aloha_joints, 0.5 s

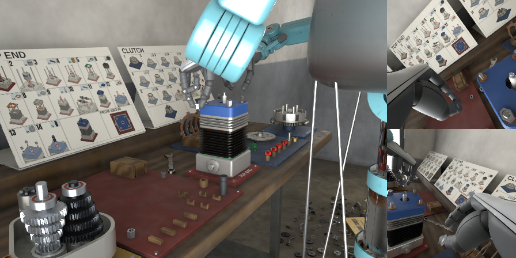R joints 50 4 -28 35 79 -71 -54, 515 -29 211, -32 39 -86, 52 84 19, 21, tips 15 29 125, 21 65 125, 4 65 125. L joints 12 28 -40 119 -7 -98 73, 388 212 199, 0 0 -100, -84 -54 0, 0, tips 15 -37 124, 16 -59 125, 7 -45 63. Torso joints 513. Base. Camera -312 704 340, 80 -55 -23, -57 -82 -1
[0.210, 0.489, -0.697, 2.068, -0.124, -1.709, 1.280, 0.00, 0.015, -0.037, 0.124, 0.016, -0.059, 0.125, 0.007, -0.045, 0.063, 0.869, 0.063, -0.483, 0.610, 1.379, -1.242, -0.936, 0.22, 0.015, 0.029, 0.125, 0.021, 0.065, 0.125, 0.004, 0.065, 0.125, 0.513, 0.000, 0.000, 0.000]

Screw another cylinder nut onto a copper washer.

[0.474, 0.112, -0.779, 1.755, -0.273, -1.970, 1.411, 0.00, 0.016, -0.048, 0.120, 0.017, -0.047, 0.121, 0.007, -0.044, 0.064, 0.867, 0.064, -0.483, 0.616, 1.379, -1.243, -0.932, 0.22, 0.016, 0.029, 0.124, 0.021, 0.065, 0.125, 0.004, 0.065, 0.125, 0.513, 0.000, 0.000, 0.000]
